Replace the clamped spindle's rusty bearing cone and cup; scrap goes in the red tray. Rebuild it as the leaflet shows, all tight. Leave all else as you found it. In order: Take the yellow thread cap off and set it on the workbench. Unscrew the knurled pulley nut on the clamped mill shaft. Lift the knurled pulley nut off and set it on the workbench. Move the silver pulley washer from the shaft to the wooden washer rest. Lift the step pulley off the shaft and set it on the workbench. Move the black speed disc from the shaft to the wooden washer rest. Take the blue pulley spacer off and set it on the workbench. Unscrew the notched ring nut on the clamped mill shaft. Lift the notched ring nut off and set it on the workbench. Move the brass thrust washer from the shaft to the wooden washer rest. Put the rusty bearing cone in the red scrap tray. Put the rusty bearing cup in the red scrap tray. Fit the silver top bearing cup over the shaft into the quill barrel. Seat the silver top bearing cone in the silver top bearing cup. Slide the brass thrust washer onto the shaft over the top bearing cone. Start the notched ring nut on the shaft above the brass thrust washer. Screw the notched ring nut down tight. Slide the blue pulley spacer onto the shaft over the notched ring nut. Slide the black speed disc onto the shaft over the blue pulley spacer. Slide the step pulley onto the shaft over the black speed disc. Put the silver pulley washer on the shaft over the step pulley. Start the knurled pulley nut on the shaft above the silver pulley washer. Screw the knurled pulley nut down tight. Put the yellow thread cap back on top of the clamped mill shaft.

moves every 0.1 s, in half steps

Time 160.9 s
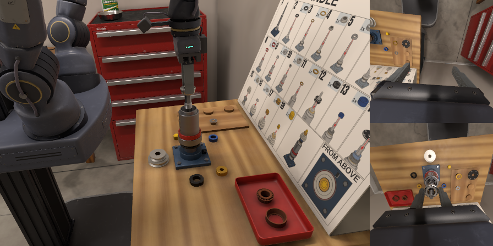C531 R498569402500600500487500599036e435475371 L493538505500600500486500599110e416474521

R498538501
R497536499
R497534499
R498530501
R498524501
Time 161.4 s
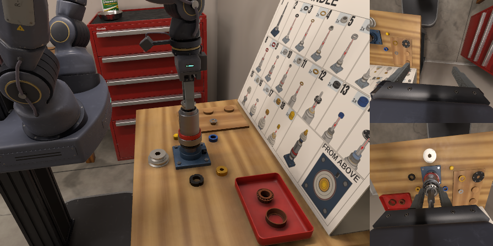C531 R498579402500600500487500599036e440477372 L493538505500600500486500599110e416474521

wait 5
R498498501
hold
hold
hold
R498498501500500500514
hold
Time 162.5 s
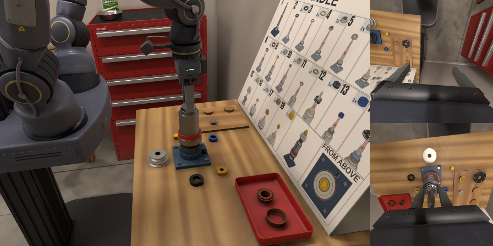C531 R498580402500600500487500599037e441477372 L493538505500600500486500599110e416474521

hold
hold
hold
hold
R497490499
R497484499500500500477
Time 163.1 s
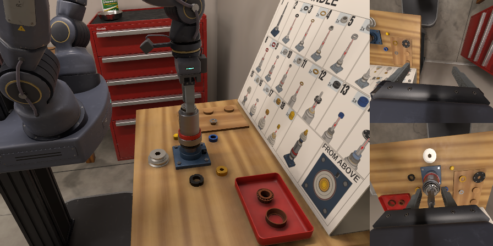C531 R498580402500600500487500599050e440477372 L493538505500600500486500599110e416474521

R498486501
hold
hold
hold
hold
R497500499
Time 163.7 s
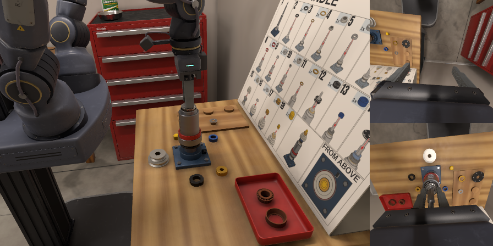C531 R498578402500600500487500599027e439477372 L493538505500600500486500599110e416474521

R497506499
R500512500
R500514500
R498514501
R498510501
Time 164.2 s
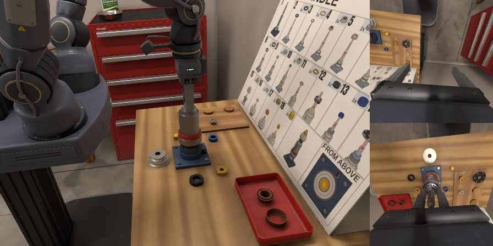C531 R498580402500600500487500599027e441477372 L493538505500600500486500599110e416474521

hold
hold
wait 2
R498492501
R498472501
R498438501
